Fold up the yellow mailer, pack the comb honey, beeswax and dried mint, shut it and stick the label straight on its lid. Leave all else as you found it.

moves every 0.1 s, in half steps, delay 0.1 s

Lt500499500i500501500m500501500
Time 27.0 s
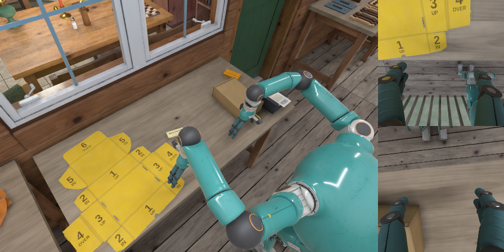C552 R575726426500600500422500437126t500425646i512574647m488574647e641679462 L507708355500600500579500562126t500575645i512426647m488426647e542658290

L501504512501498498500t500491500i500509500m500509500
L504512533504498495500t500488500i500512500m500512500
L506522554507496494500t500489500i500511500m500511500
L505526569508494493500t500492500i500511500m500511500e485490546
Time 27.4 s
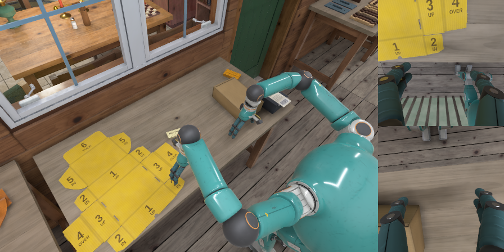C552 R575726426500600500422500437126t500425646i512574647m488574647e641679462 L508710362502600503578496563109t500564646i512437647m488437647e538660293

L507528579509492491500t500493500i500511500m500511500e498470561
L509530588511492490500t500494500i500511500m500511500e500468571
L510534595514492489500t500494500i500511500m500511500
L511536600514492489500t500494500i500511500m500511500
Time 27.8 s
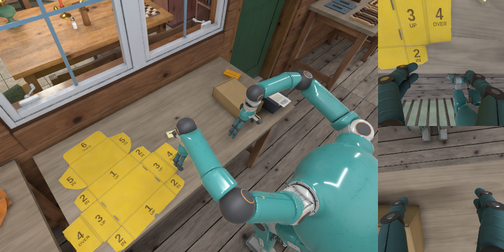C552 R576726426500600500422500437126t500425646i512574647m488574647e641679462 L511717381510599510573486567089t500556646i512450647m488450647e538654308

L511536600512492488500t500493500i500511500m500511500e485508575
L511534600514492489500t500492500i500511500m500511500e476528566
L509536599514492489500t500491500i500512500m500512500e476538561
L510536597514492489500t500491500i500512500m500512500e482536567
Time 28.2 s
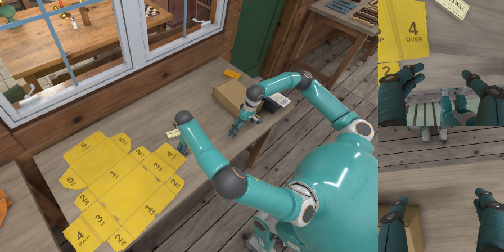C552 R575726426500600500422500437126t500425646i512574647m488574647e641679462 L514725402518596519567473569068t500548646i512463647m488463647e534658324

L511534594514492489500t500491500i500512500m500512500e485536564
L510526578511492490500t500491500i500513500m500513500e488534550
L506518554508494493500t500489500i500512500m500512500e491528533
L502510528t500488500i500506500m500506500
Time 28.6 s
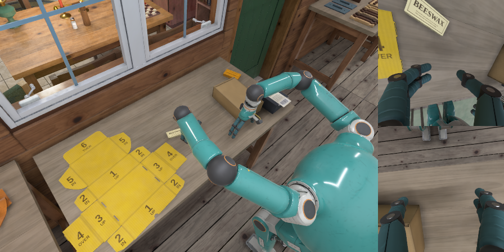C552 R575726426500600500422499437126t500425646i512574647m488574647e641679462 L516731419525593527561463570042t500537646i512477647m488477647e532665336

Lt500487499i500505499m500505499
Lt500487499
Lt500495499i500506499m500506499
Lt500498500i500501500m500501500
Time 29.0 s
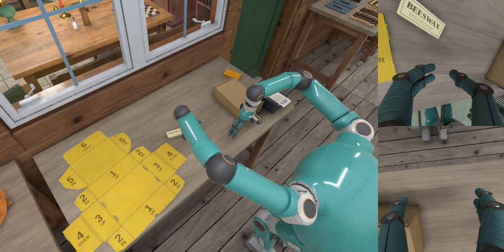C552 R576726426500600500422500437126t500425646i512574647m488574647e641679462 L516731420525593528561463570023t500523645i512482646m488482646e532665336

Lt500496499i500503500m500503500 B500501500
Lt500484495i500509497m500509497 B500503500
Lt500498500i500499500m500499500 B500505500
Lt500501501i500497501m500497501 B500508500
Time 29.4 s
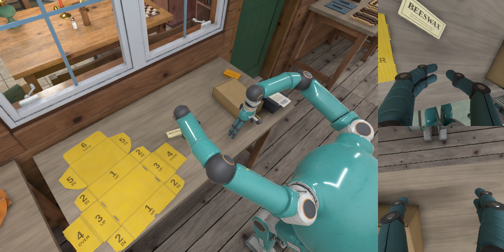C552 R575726426500600500422499437126t500425646i512574647m488574647e640679461 L515731420525593528561463570009t500514643i512488645m488488645e531665336

B501510500
B501512500
B501514500
B501516500
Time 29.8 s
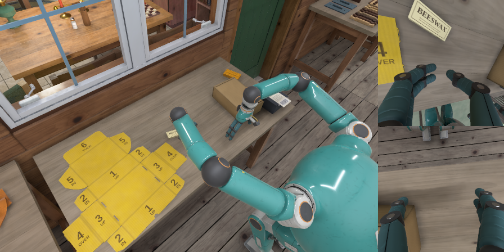C552 R571726423500600500422499437126t500425646i512574647m488574647e636679459 L511731417525593528561463570019t500519645i512483647m488483647e527665333

B501519500
B501521499
B501522499
B501524500
